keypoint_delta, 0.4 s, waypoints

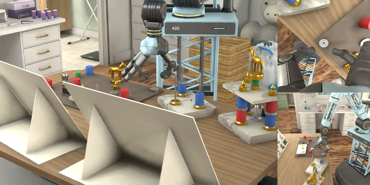R 56 592 1830, -1 100 -1, -99 -1 -15, 49, tips 0 -37 158, 30 123 159, 0 35 160, -30 124 157. Camera 659, -1 34 94, 100 2 0

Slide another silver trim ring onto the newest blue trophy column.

R499544499501500502501501502t500500500i500503497m500499500r500500500
